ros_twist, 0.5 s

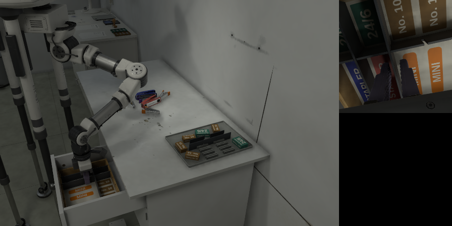R 397 -358 28, -1 0 -100, 48 -88 0, 16. Base. Camera 843 -1331 942, -8 86 -50, 100 9 0

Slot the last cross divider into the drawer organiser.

twist: {linear: {x: 0.000, y: 0.000, z: 0.046}, angular: {x: 0.00, y: 0.00, z: 0.00}}
gripper: {position: 0.018}
cmd_vel: {linear: {x: 0.000, y: 0.000}, angular: {z: 0.000}}
